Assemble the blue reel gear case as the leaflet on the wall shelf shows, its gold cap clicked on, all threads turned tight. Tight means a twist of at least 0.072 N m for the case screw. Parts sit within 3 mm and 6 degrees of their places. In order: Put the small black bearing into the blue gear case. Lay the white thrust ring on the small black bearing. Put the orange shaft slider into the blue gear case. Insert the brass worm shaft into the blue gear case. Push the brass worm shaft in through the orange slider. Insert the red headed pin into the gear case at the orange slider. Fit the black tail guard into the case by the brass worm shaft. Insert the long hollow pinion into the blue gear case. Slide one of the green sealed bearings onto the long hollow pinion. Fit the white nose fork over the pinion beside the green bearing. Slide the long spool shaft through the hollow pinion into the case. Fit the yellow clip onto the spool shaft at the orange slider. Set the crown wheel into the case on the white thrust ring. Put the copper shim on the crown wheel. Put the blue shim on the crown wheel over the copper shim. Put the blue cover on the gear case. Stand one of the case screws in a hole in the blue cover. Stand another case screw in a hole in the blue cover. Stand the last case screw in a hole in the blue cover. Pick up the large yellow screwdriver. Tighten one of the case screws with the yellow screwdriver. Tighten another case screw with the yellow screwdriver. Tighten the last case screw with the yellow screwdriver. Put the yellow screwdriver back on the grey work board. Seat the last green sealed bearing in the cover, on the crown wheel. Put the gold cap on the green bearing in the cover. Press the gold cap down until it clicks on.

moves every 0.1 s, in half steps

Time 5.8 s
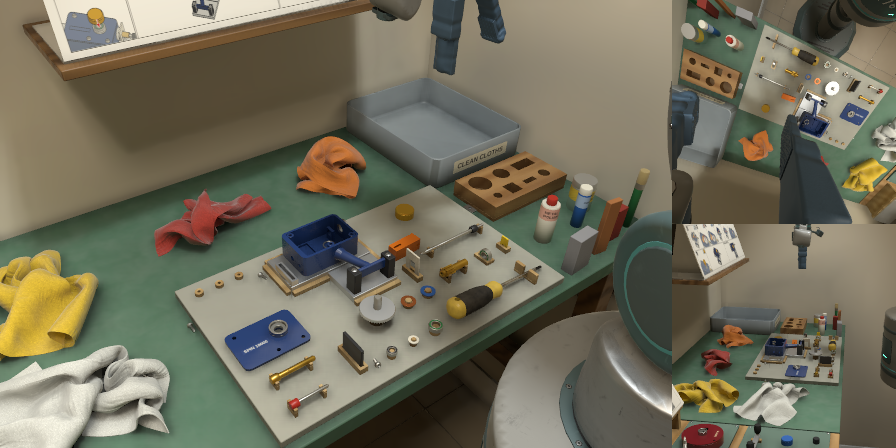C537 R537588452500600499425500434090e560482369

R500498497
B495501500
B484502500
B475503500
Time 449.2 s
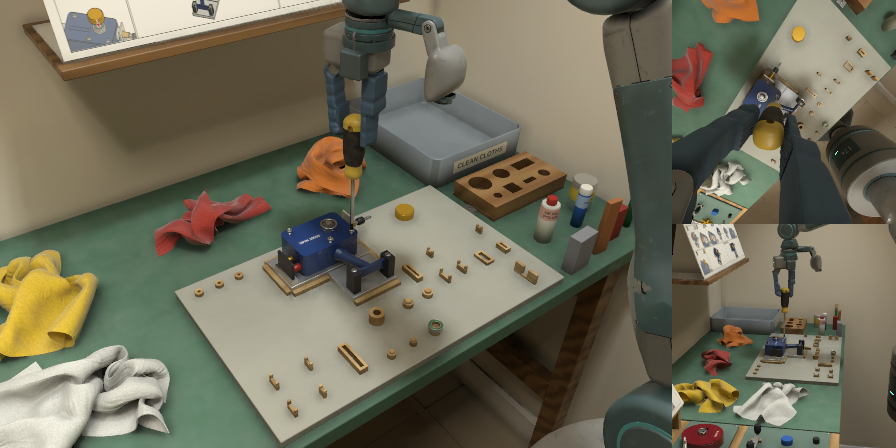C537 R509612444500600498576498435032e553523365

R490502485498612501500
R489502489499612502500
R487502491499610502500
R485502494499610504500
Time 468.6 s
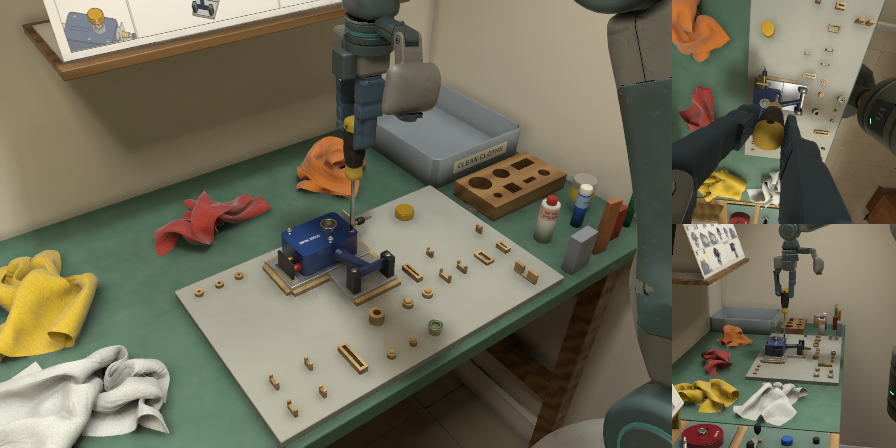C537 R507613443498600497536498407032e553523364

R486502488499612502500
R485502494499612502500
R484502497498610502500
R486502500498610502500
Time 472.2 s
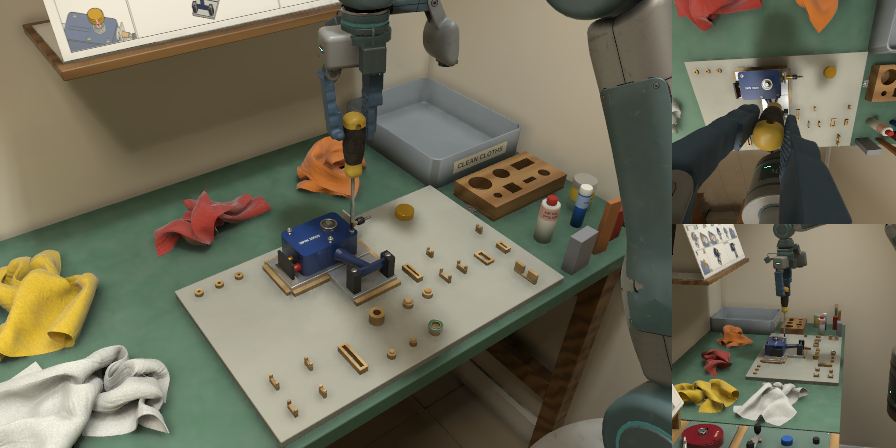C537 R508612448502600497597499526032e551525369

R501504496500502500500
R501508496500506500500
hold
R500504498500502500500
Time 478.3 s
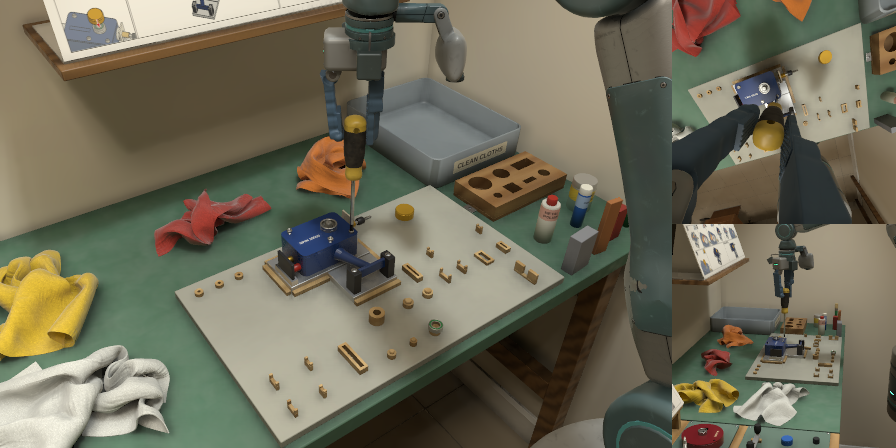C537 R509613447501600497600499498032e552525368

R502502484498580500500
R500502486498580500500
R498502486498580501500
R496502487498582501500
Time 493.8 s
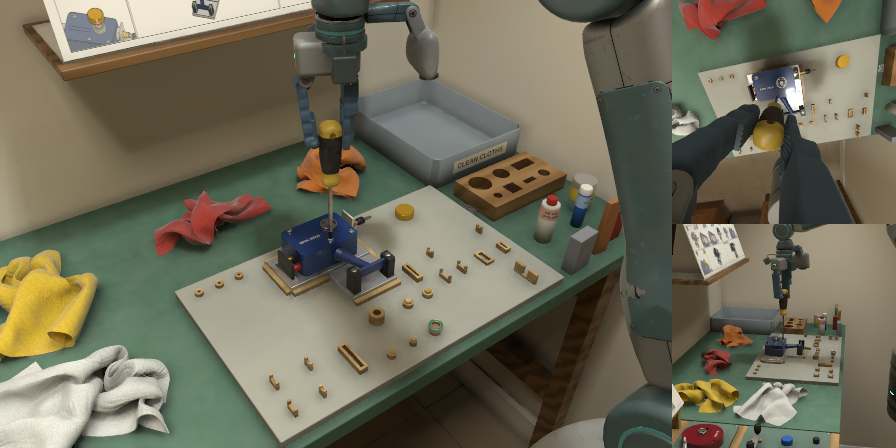C537 R500612441502600497600498505032e549525365

R502502482500600500500
R499500482498608500500
R496500483498610500500
R494500483498610501500
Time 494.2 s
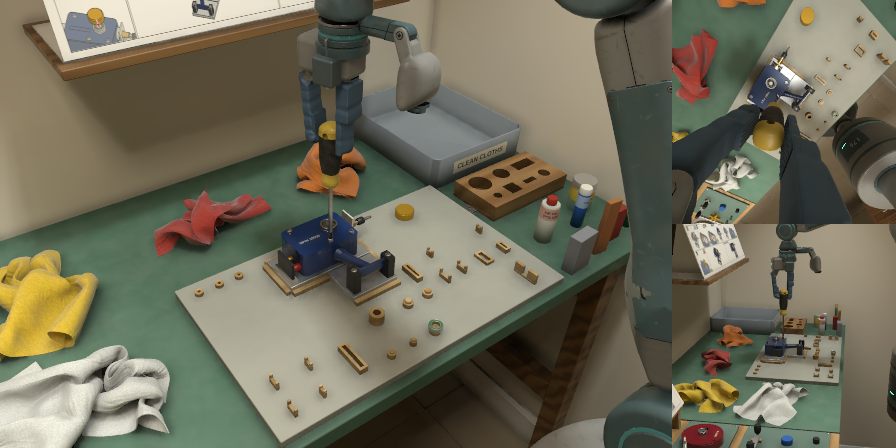C537 R500612438500600497574498433032e550523363

R491500484498610501500
R488500486499610501500
R488500488499610502500
R486500493499610502500
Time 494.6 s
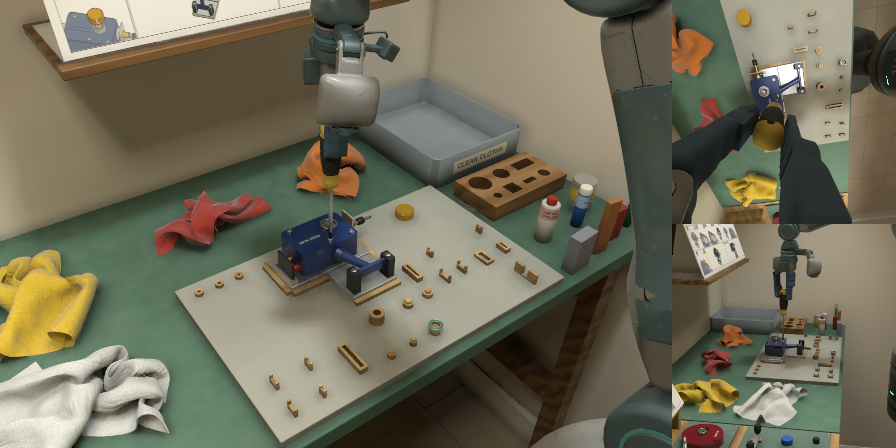C537 R498612436498600498503499400032e550522361

R484500496500610502500
R484500499500608502500
R486500502501608502500
R487500505501610502500
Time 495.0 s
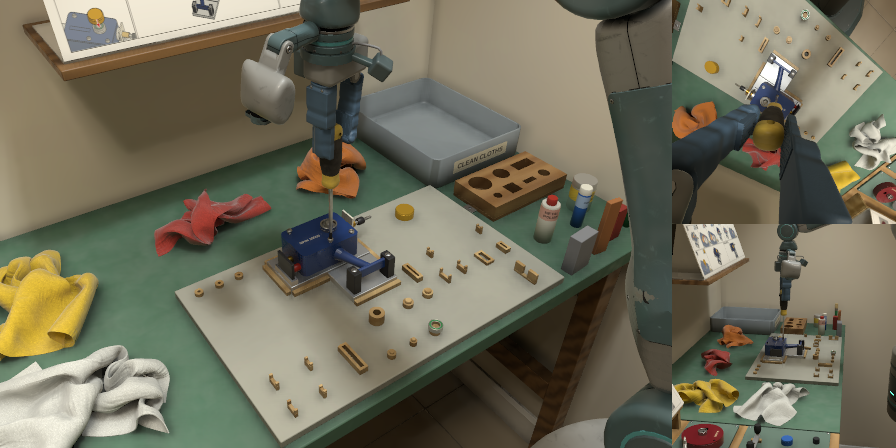C537 R494612436498600501431499428032e549522361

R488500507501608502500
R492500506502592501500
R495500504501570503500
R499500502501540503500
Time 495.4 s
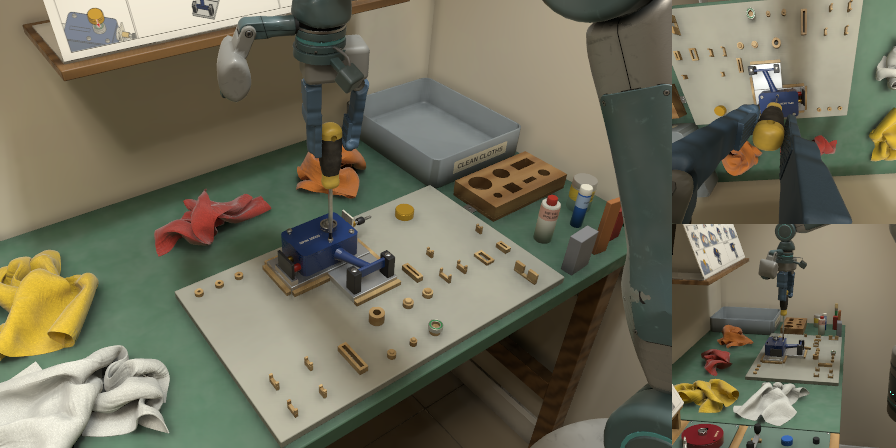C537 R493612438499600503403499477032e548523361

hold
hold
hold
R500494498500494500500
R501488496500484500500
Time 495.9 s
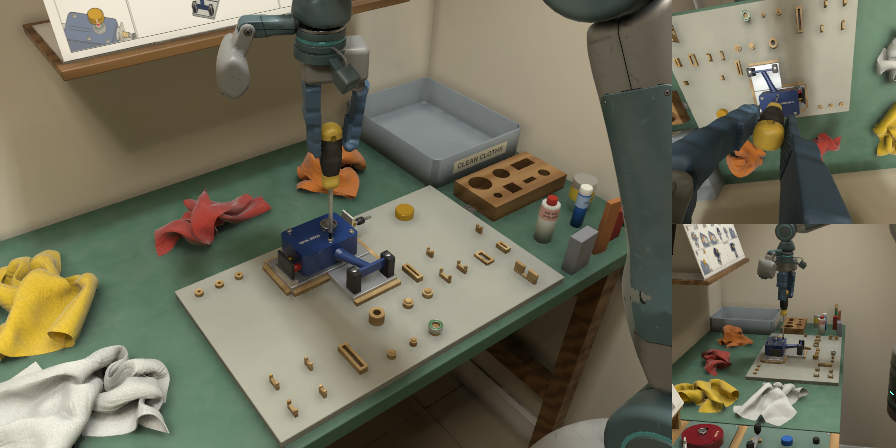C537 R492612438499600503402499482032e548523361

R503486492500464500500
R508490492500442502500
R511496491500418500500
R513498490500402500500
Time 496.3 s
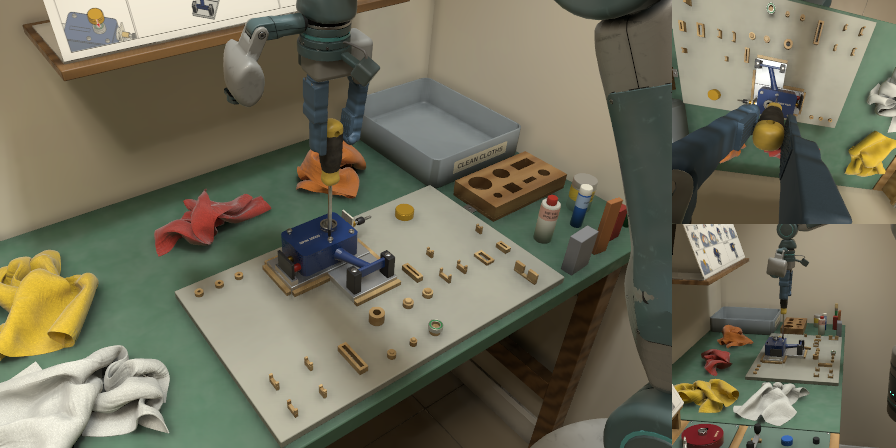C537 R494611437497600502417498445032e549522360

R515498491500394500500
R517496494500392500500
R518496497499392498500
R517498499499392498500
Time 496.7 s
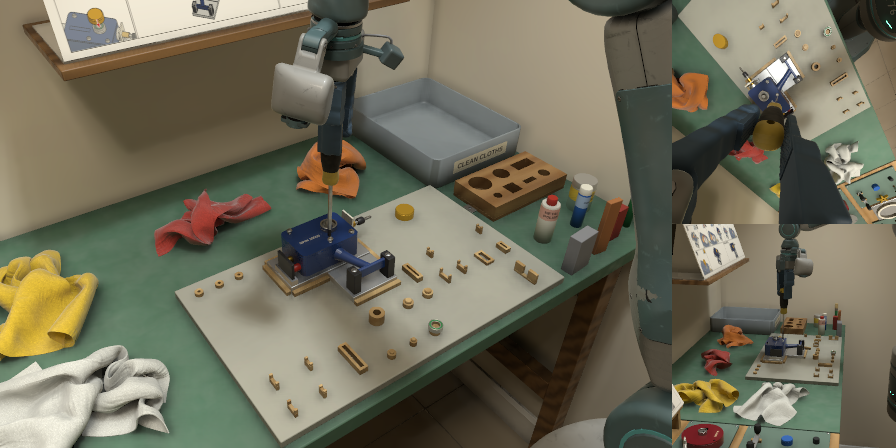C537 R497611436496600499479498402032e551522360

R515498505500390500500
R514498506500390500500
R513498509502392498500
R511498511503392499500
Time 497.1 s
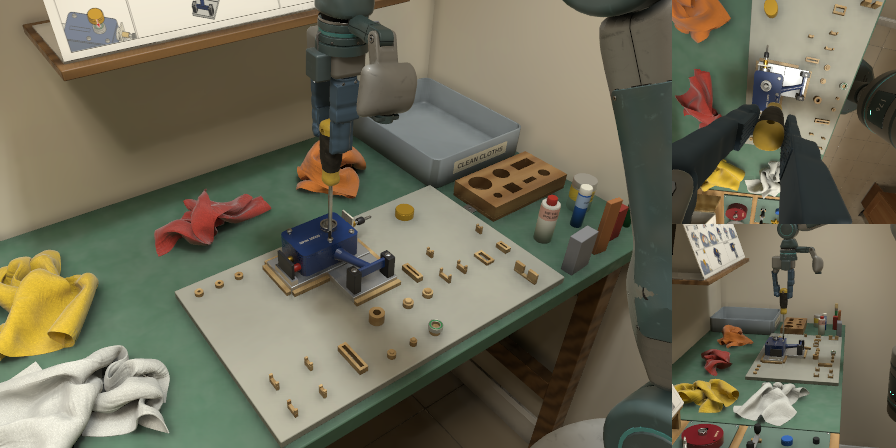C537 R500611437498600496555498417032e550523362

R508496513500390500500
R506496514500390500500
R500498514500392500500
R496496512502394499500
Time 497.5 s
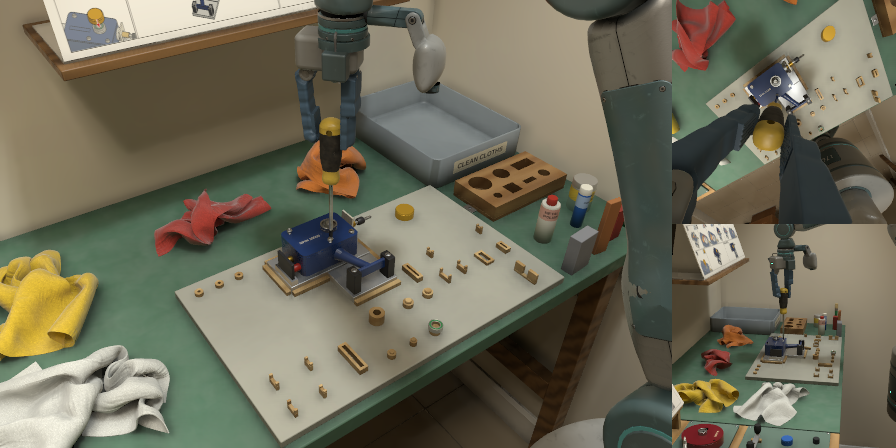C537 R500611441502600495598498481032e549524365

R496496509502408500500
R496498506502430502500
R499498504500460502500
R500500500
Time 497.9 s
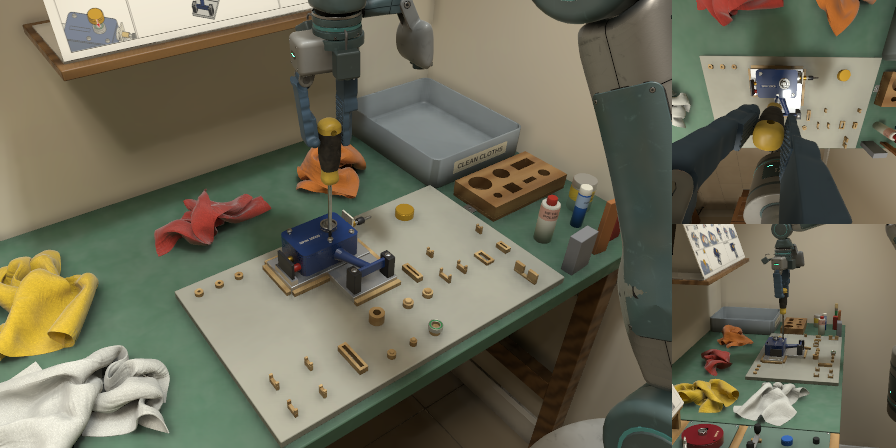C537 R500611443503600497594498533032e548525366

R501504498500502500500
R501508496502512501500
R504506493500532500500
R506502487500554500500
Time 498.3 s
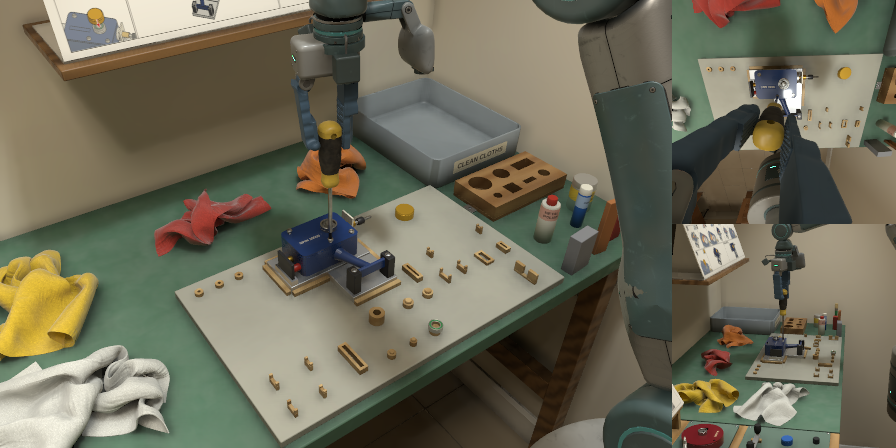C537 R500612442503600497596498528032e548525366

R504502484500580500500
R502502482498600500500
R499502482498610500500
R495502481498610500500
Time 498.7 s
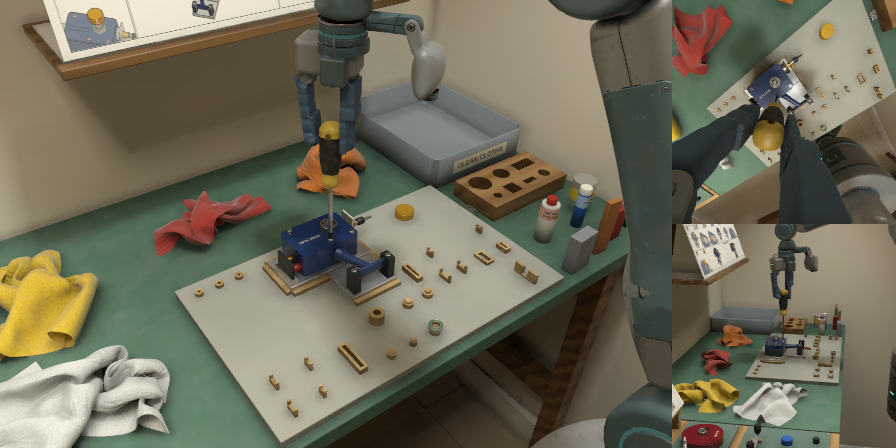C537 R500612439501600497591498458032e550524364

R493502481498610501500
R491502484498610501500
R488502486499612501500
R486502489499612502500
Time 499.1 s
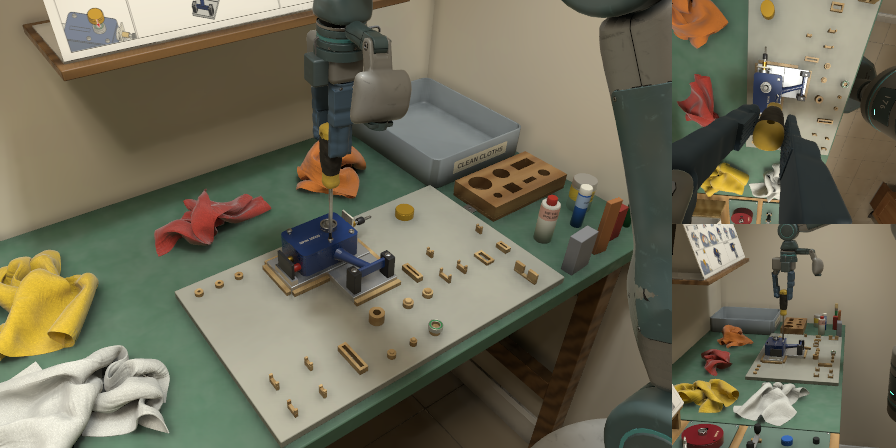C537 R499612437498600498533498406032e550522361

R486502493499610502500
R484502496500610502500
R484502499500610502500
R484502502501610502500
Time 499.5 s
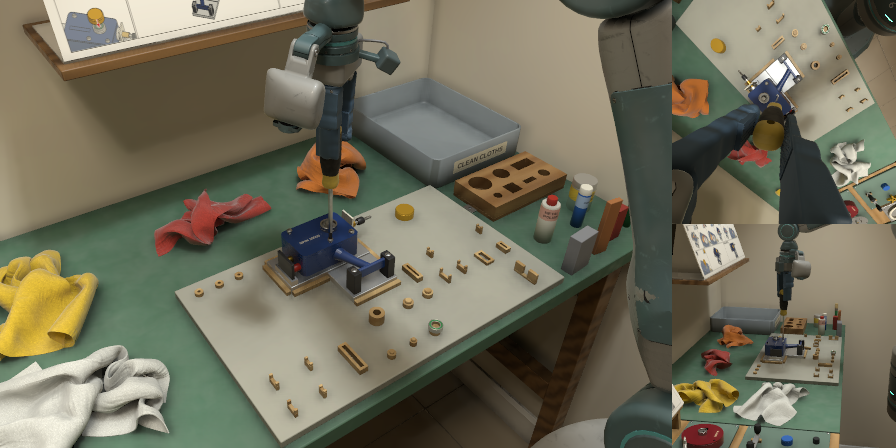C537 R495612436498600500456499410032e549522361

R487502504501610502500
R489502506501608502500
R492502506500594503500
R495502504501572503500
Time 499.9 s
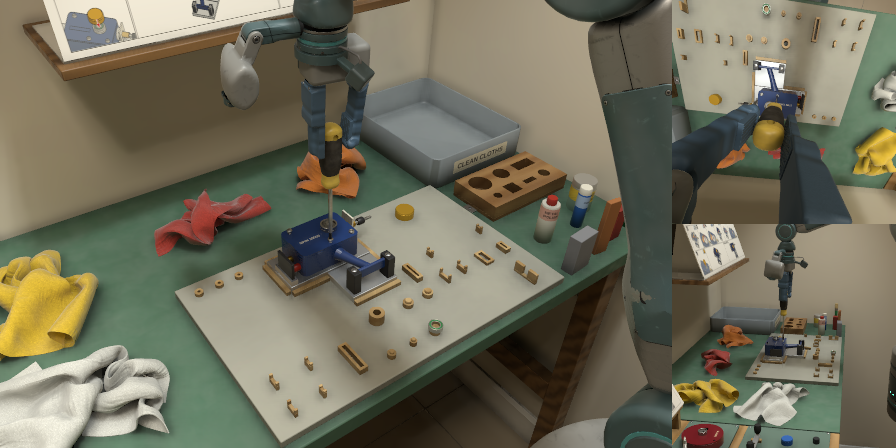C537 R493612437498600502406499465032e548523361

R497502501501542503500
hold
hold
hold
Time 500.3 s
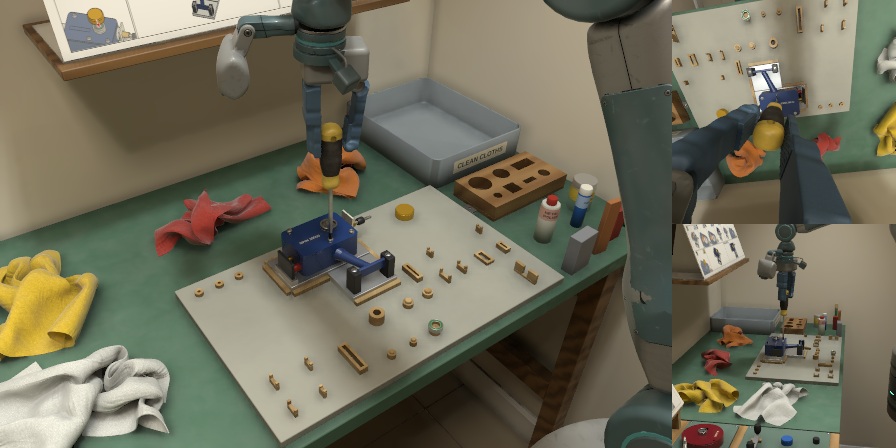C537 R493612438499600503402499483031e548523361

R500494498500494500500
R503488496500486500500
R505486495500466502500
R508492492500442502500
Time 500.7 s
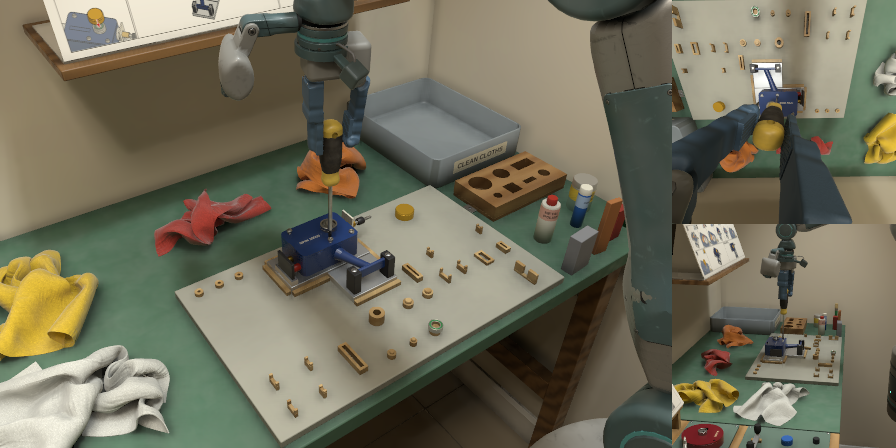C537 R493611437497600502406498466032e548523361

R509496490500418500500
R511498490501402498500
R515496491498394499500
R517496494499392499500
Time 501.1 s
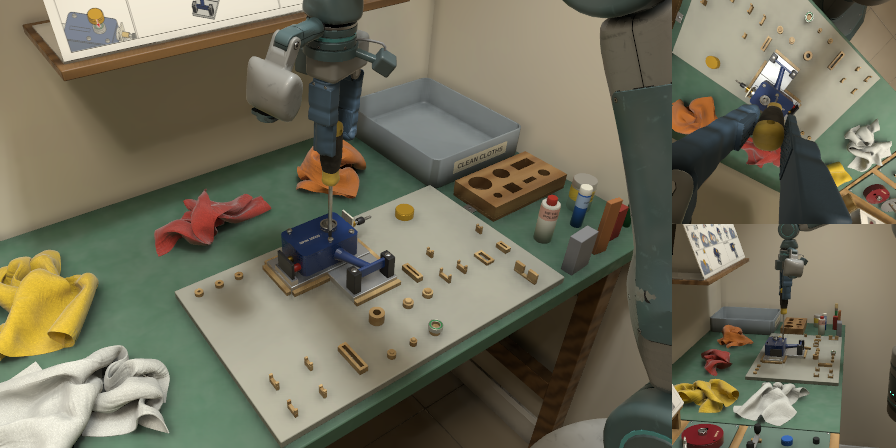C537 R495611436497600500452498412032e550522360

R518498497500392500500
R518498501500392500500
R515498505500390500500
R514498508500390498500
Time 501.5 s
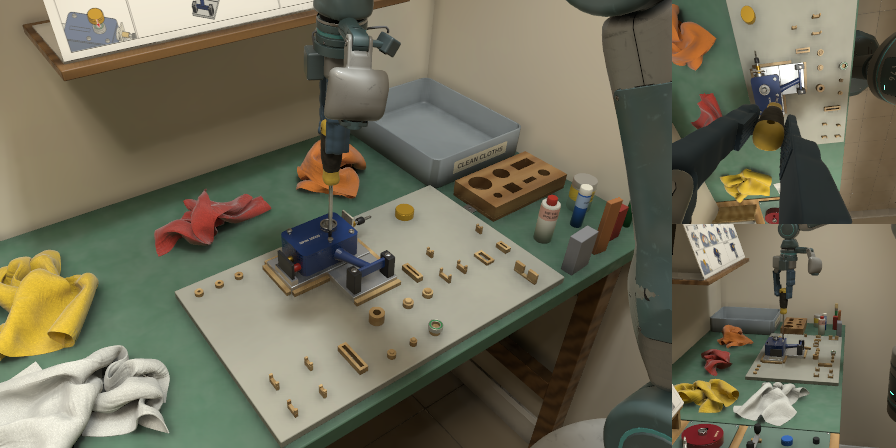C537 R499611437497600497529497404032e551522361

R513498509500392498500
R511496511502392501500
R507496512502390501500
R504496513500390500500
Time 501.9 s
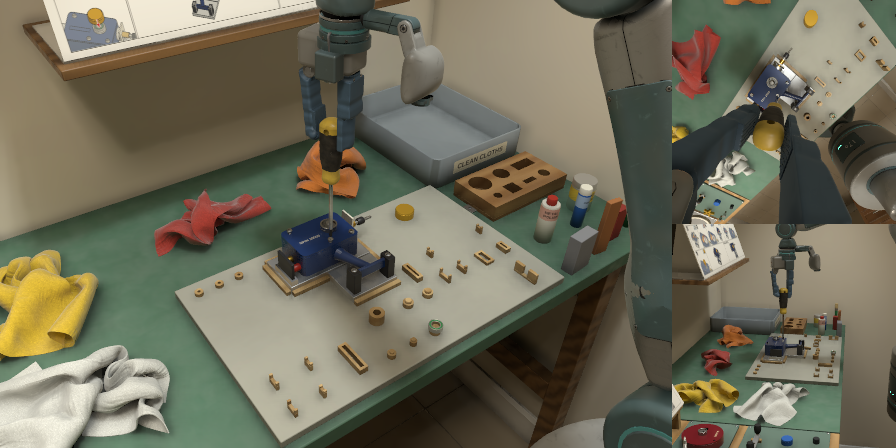C537 R500611439500600496589498454032e550523363

R499498513502392499500
R497498514502394499500
R498496509502408500500
R498498506500430502500
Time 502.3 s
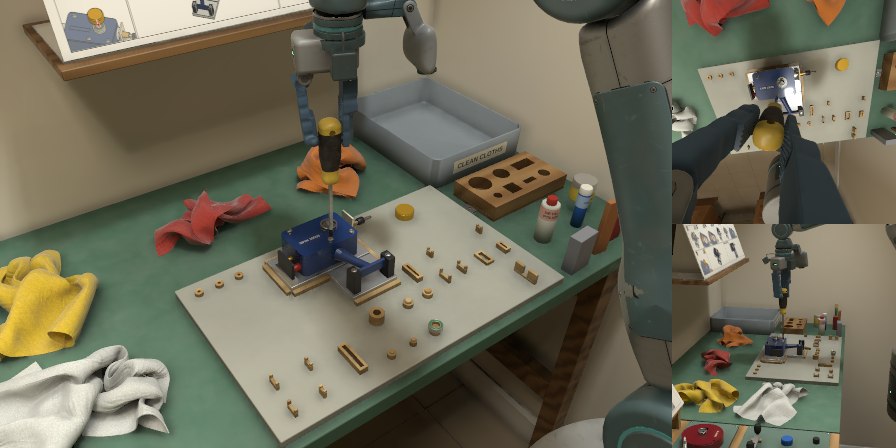C537 R500611442503600497597498522032e548525366

R498498502500460502500
R500500500
R501504498500502500500
R501508496500506500500
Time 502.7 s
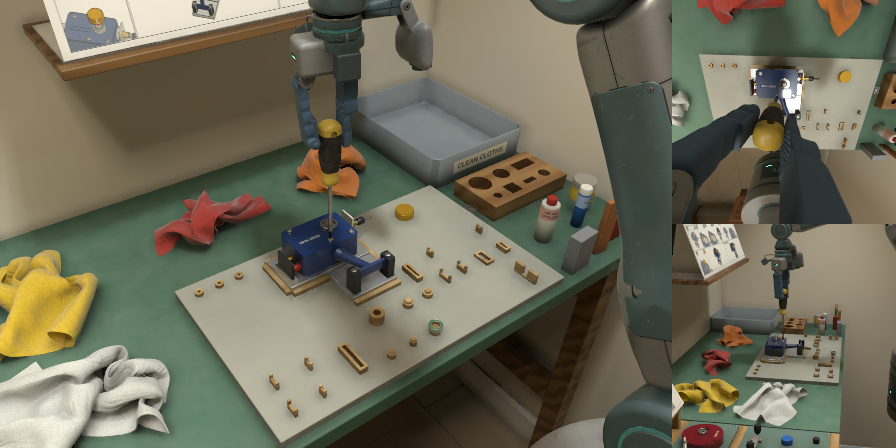C537 R500612443503600497594498533032e548525366

R501506496
hold
R501502498500502500500
hold
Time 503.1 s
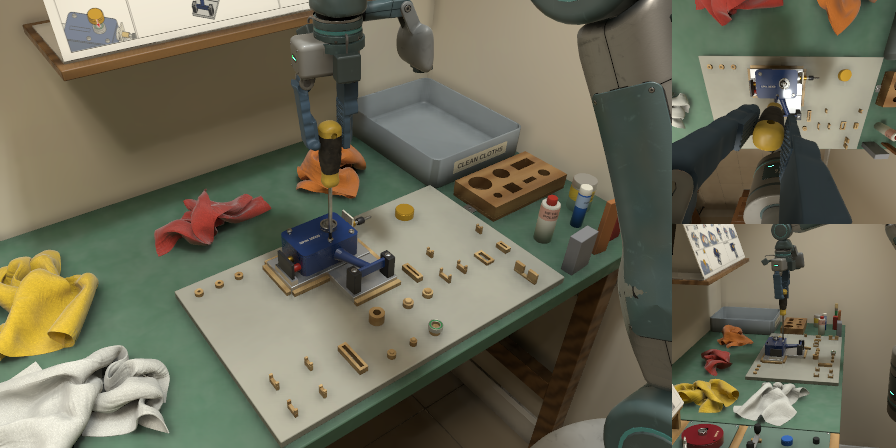C537 R500612443503600497595498531031e548525366

hold
R502504492500526500500
R506504487500556500500
R506502483500584500500
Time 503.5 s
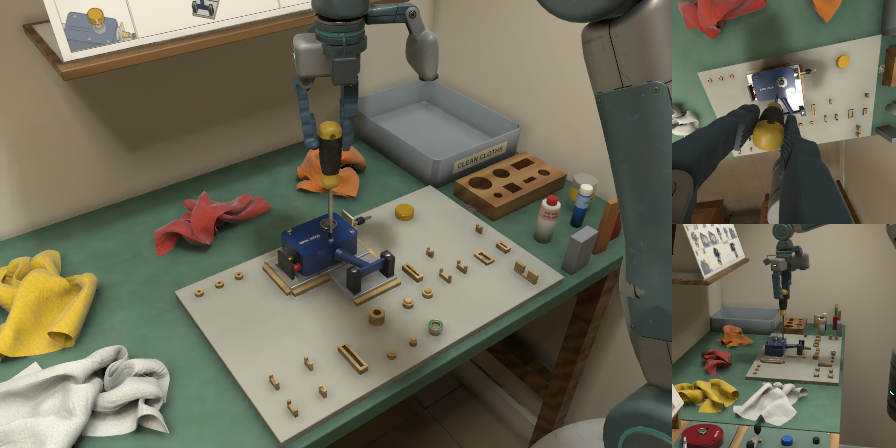C537 R500612441502600497600499505031e548525366

R504502482500600500500
R499502482498608500500
R496502482498610500500
R493502481498612501500
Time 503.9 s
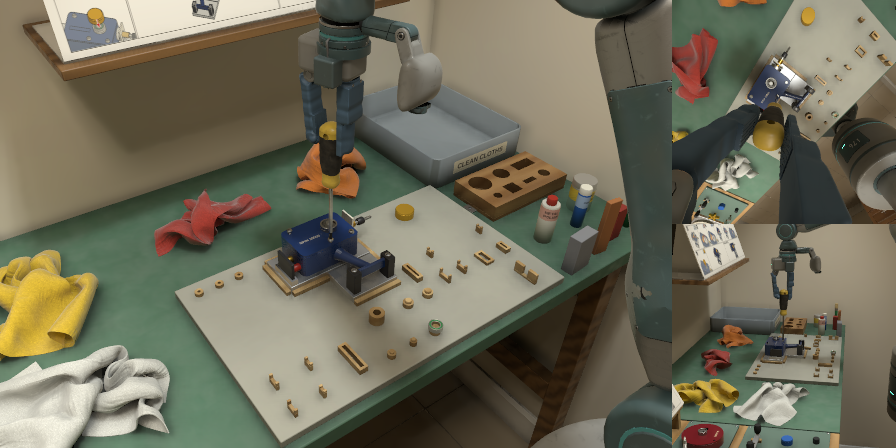C537 R500612438499600497575498433031e550523363

R491502484498612501500
R488502486499612501500
R486502489499610502500
R486502493499610502500
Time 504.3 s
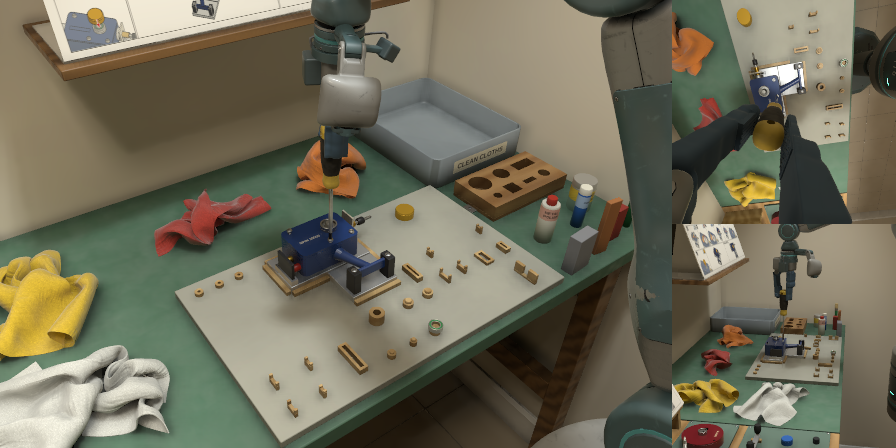C537 R498612436498600498504499400031e550522361

R484502496500612502500
R484502499500612502500
R484502502501610502500
R487502506501610502500
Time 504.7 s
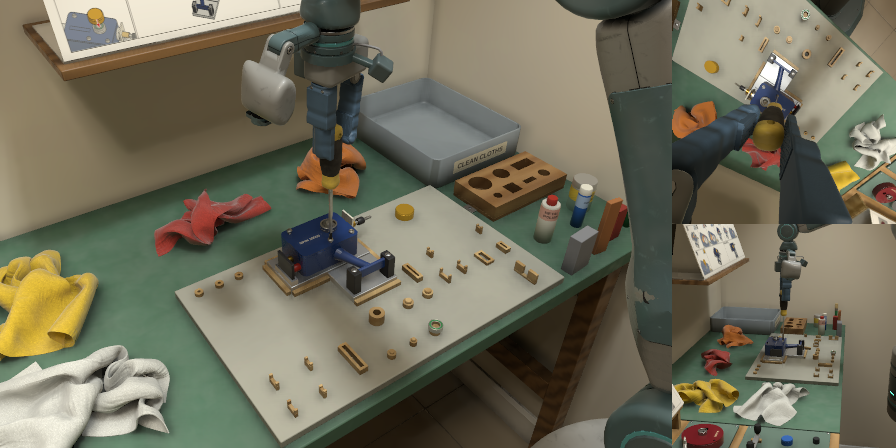C537 R495612436498600501439499421031e549522361

R491502507501608502500
R492502506502594501500
R495502504502572501500
R497502501502542501500
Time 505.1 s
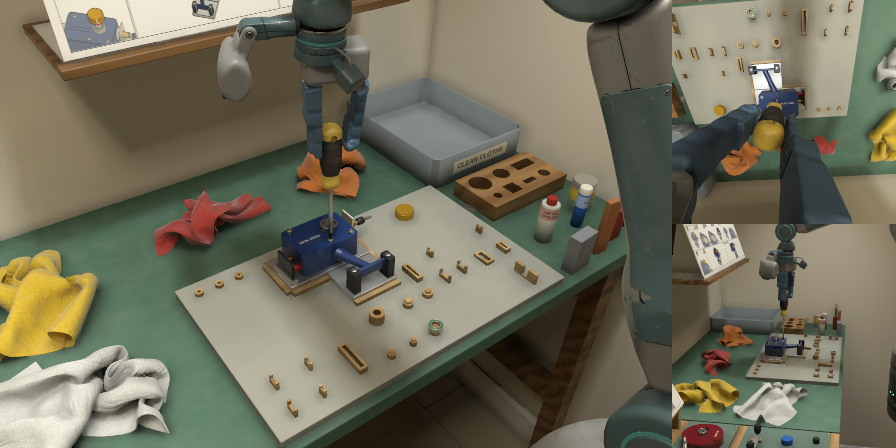C537 R493612438498600503403499476031e548523361

R500502500
hold
hold
R502494498500494502500
R503488496500486500500
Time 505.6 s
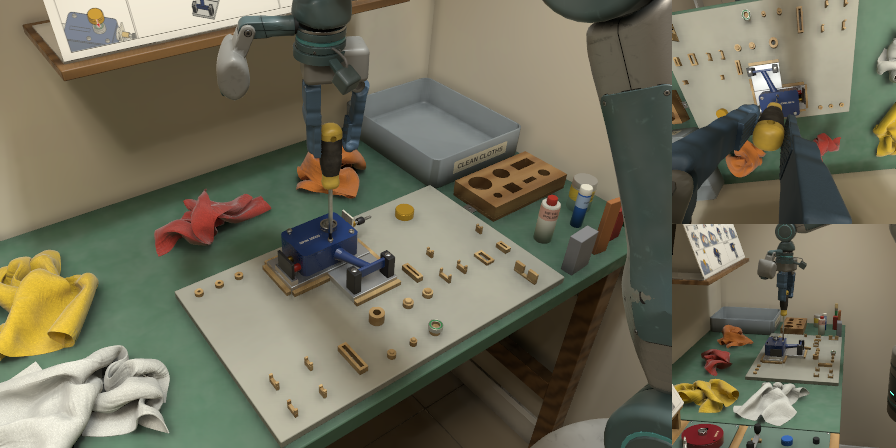C537 R493612438498600503402499481031e548523361

R503488493500466500500
R507492489500444500500
R510496488500420500500
R513496490500402500500
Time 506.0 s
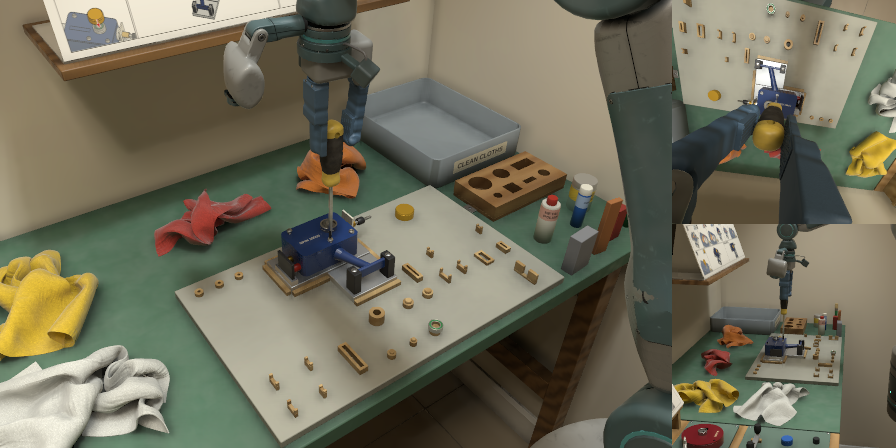C537 R494611437497600502416499445031e549522360

R514496493500392500500
R517498494499390499500
R518498498499392498500
R518498501499392498500
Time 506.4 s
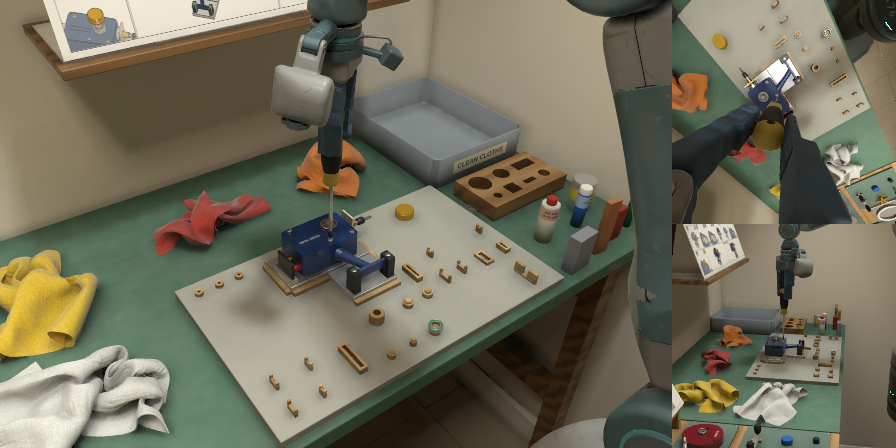C537 R497611436497600499480498402031e550522360

R515496505500392500500
R514498506500392500500
R513498508500390500500
R511498511502390501500
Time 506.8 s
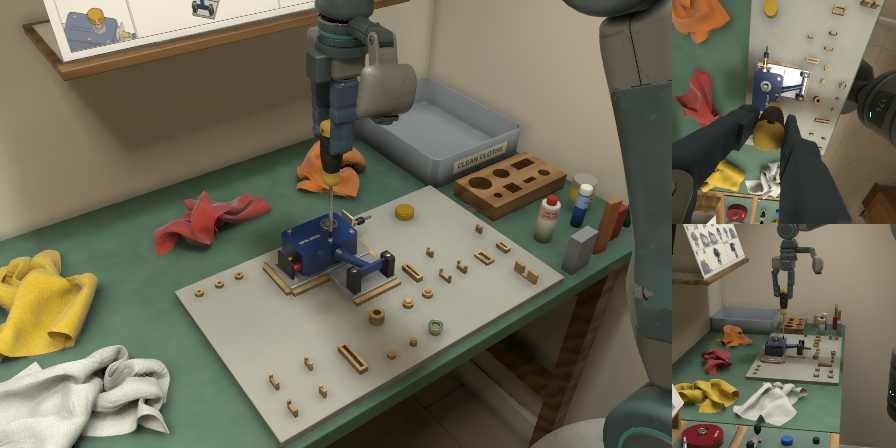C537 R500611437498600496556497417031e550523362

R508496513503392499500
R504496513501392499500
R500498514500390500500
R497498514500394500500
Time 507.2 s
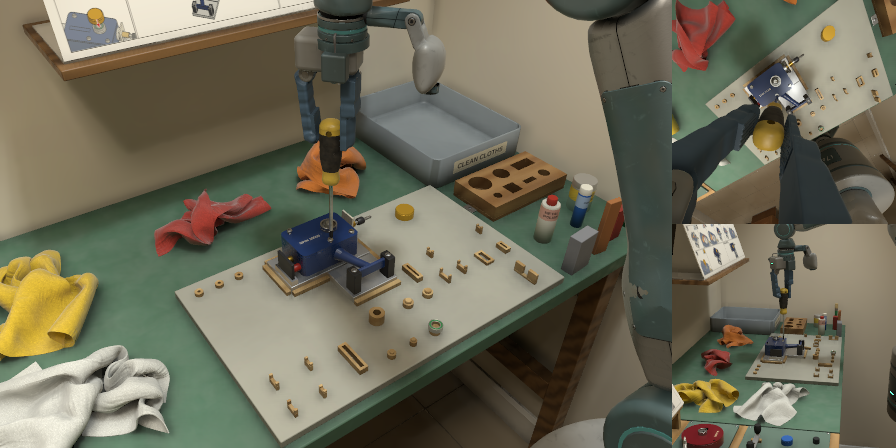C537 R501611440501600496596498472031e549524365

R498496511502410500500
R496496506502430500500
R498498502502458502500
R500500500
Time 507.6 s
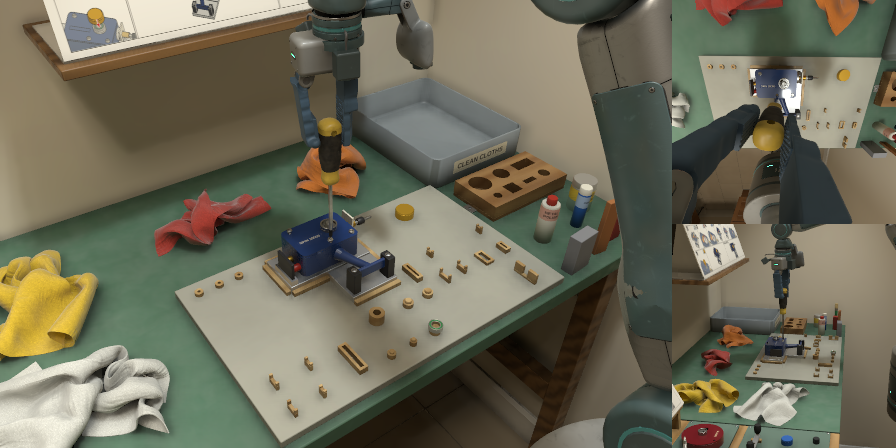C537 R500611443503600497595498531031e548525366

R503504497500502500500
R501508496500508500500
hold
R501504498
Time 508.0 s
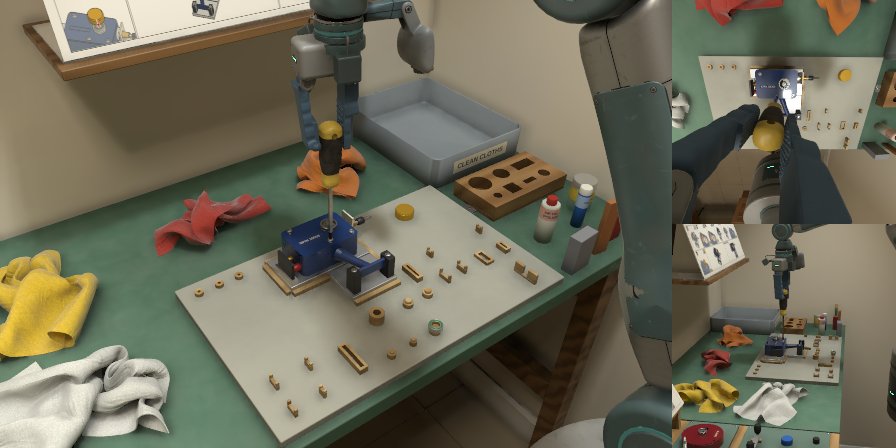C537 R500612442502600497595498531031e548525366

hold
hold
hold
R502502492500526500500
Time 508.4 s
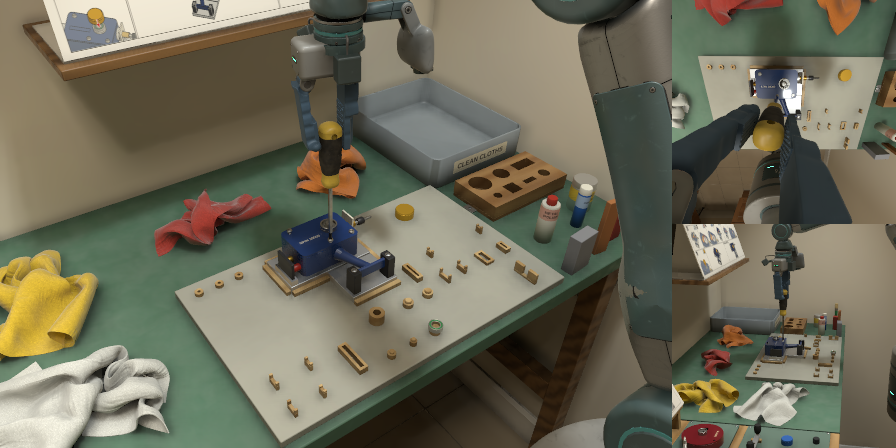C537 R500612443503600497595498531031e548525366

R506502489500556500500
R506502485500584500500
R504502482498602500500
R499502480498610500500
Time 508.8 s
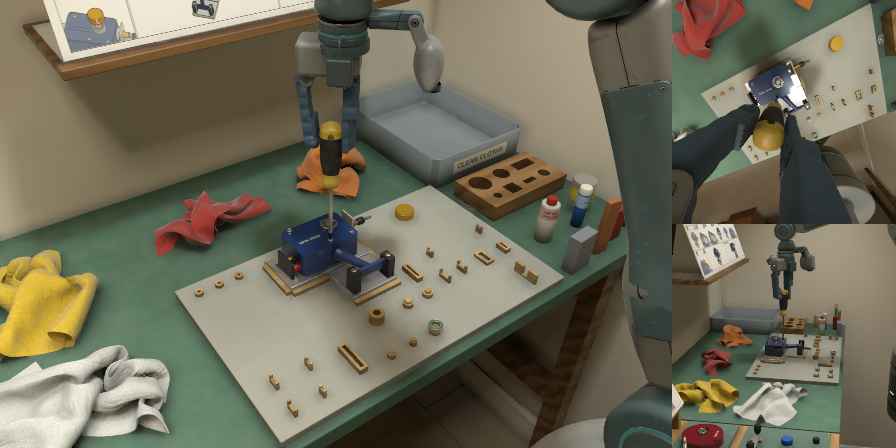C537 R501612440501600497597498477031e549524364

R495502481498610500500
R493502481498610501500
R491502484498612501500
R488502486499612501500
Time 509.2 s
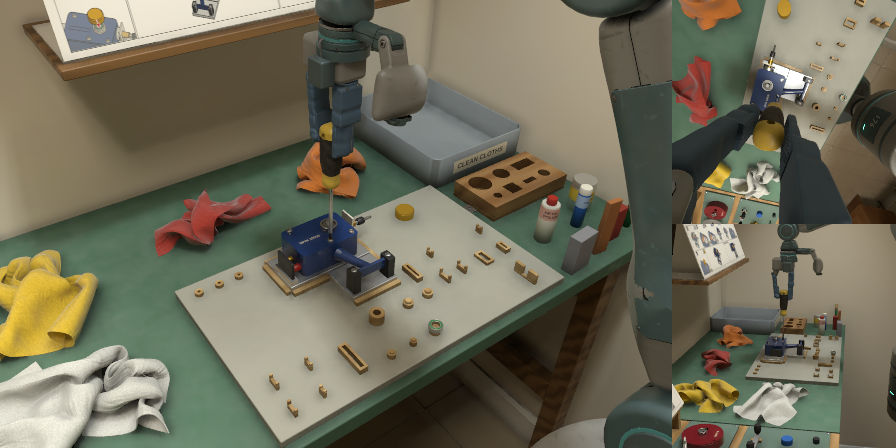C537 R499613437498600497551498414031e550522362

R486502489499610502500
R486502493499610502500
R484502496500612502500
R484502499500612502500
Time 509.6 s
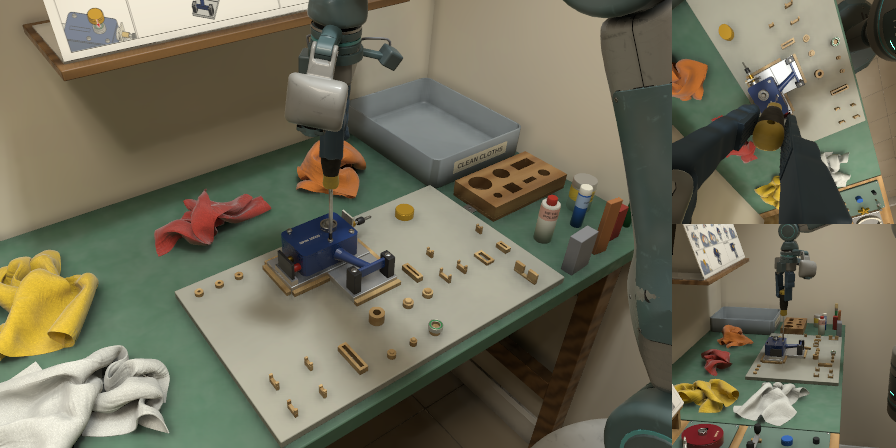C537 R497613436497600499484499401031e550522361

R484502502501612502500
R487502504501610502500
R489502506501608502500
R492502506500594503500
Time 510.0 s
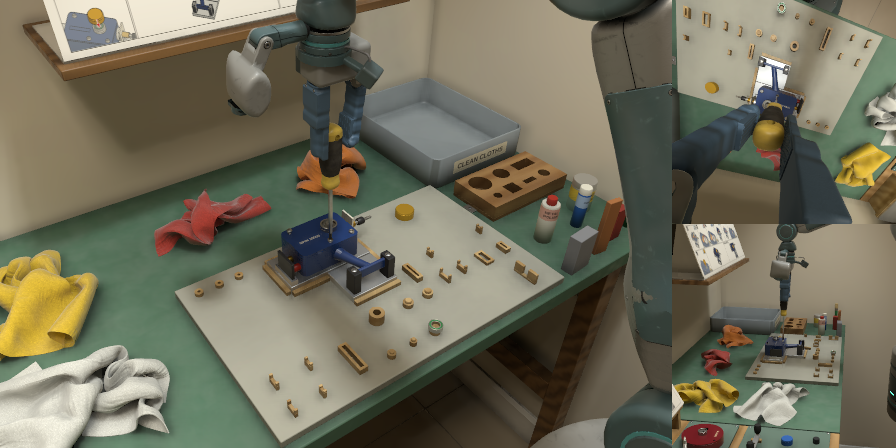C537 R493613437498600502413499450031e548523361

R495502504499572502500
R497502501499542502500
hold
hold
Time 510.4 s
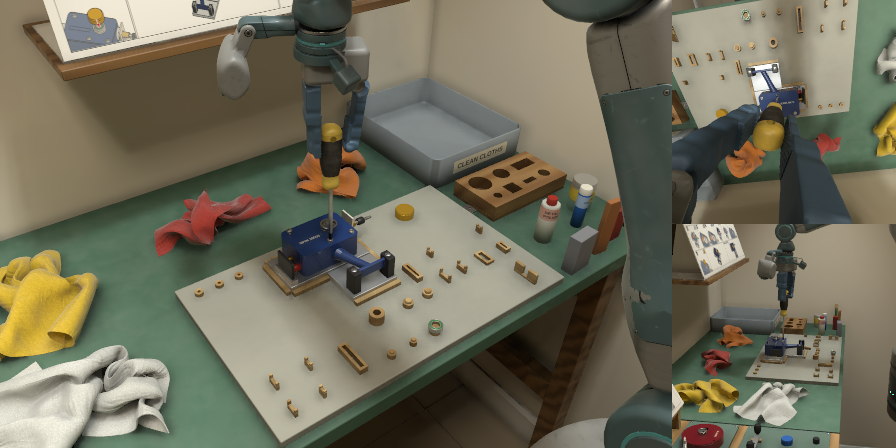C537 R493613438498600503402499483031e548523362

hold
R500494498500494500500
R503488496500486500500
R505488493500466500500
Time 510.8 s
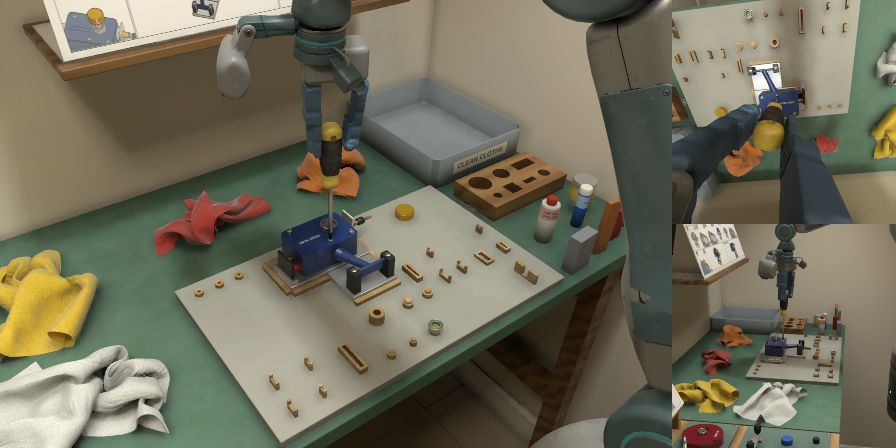C537 R493612438498600503402499478031e548523361

R508492492500444500500
R509496490500418500500
R513496490500402500500
R515496491500394500500
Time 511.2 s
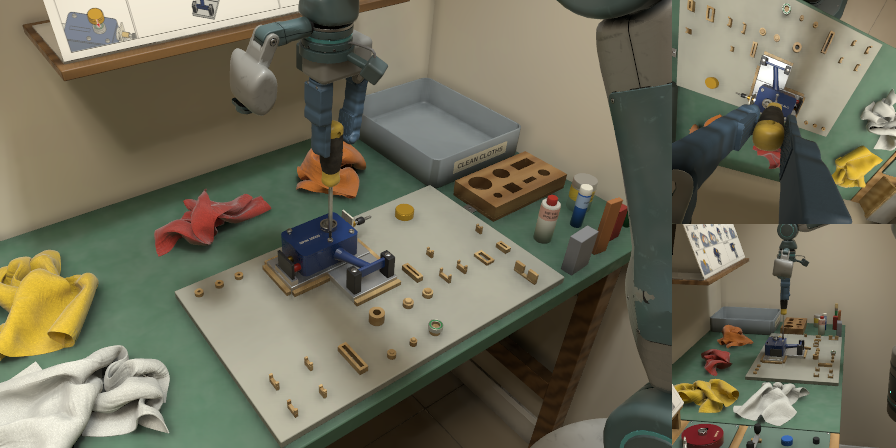C537 R494611436497600501428499430031e549522360

R517496494500392500500
R518498497499392498500
R517498499499392498500
R515498503500390500500
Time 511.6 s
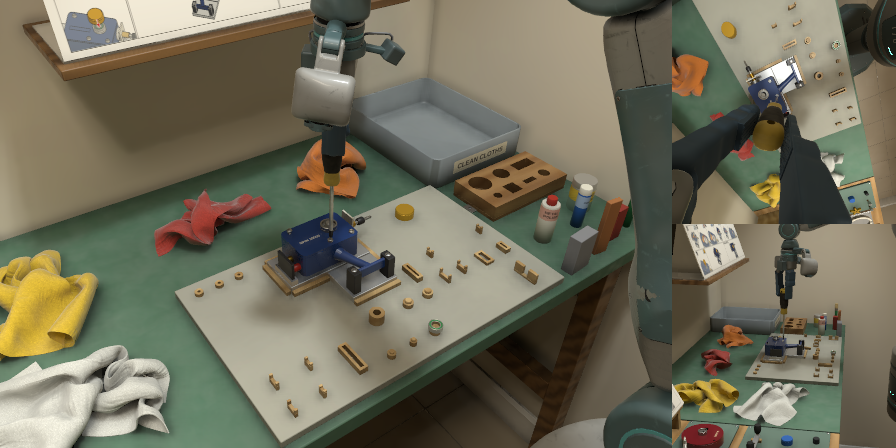C537 R497611436497600498489498401031e551522360

R514498506500390500500
R512498510500392500500
R510498513501392498500
R508496513503390499500
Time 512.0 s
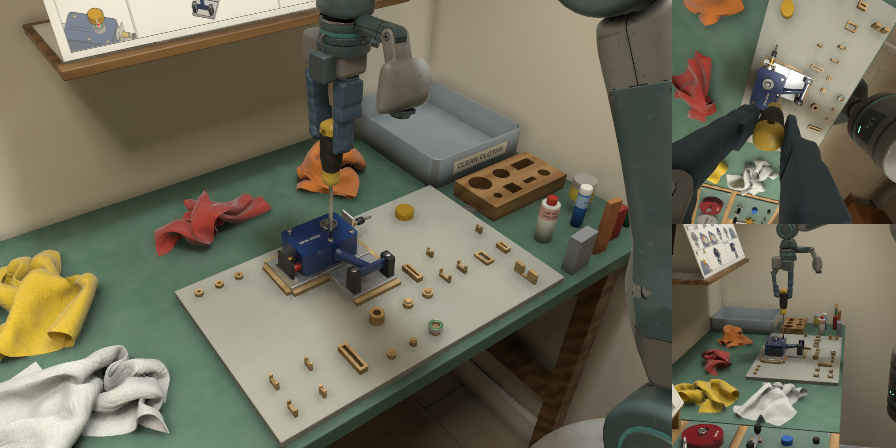C537 R500611438499600495571497429031e550523363

R504496513501390501500
R502496513500392500500
R497498514502394499500
R496498509502408500500
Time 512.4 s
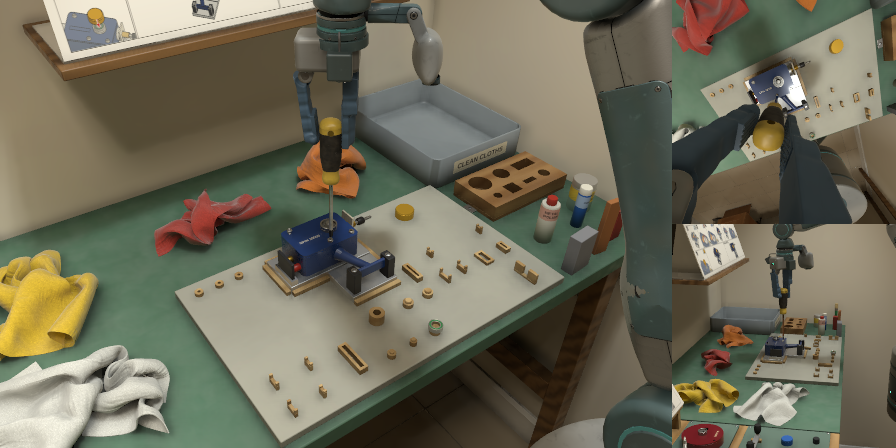C537 R501611441502600496600498491031e549525366

R496498506500430500500
R498498502500460500500
R500500500
R501504496501502503500
